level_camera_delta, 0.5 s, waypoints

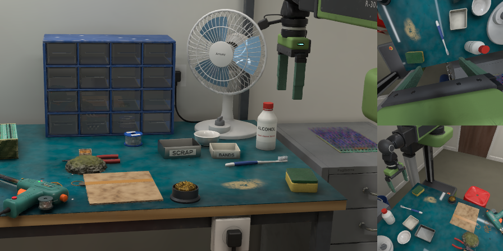R 277 325 1609, 0 100 0, -19 0 98, 110. Camera 541, 1 26 97, 100 -3 0

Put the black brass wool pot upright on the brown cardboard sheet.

R476500482499496503500
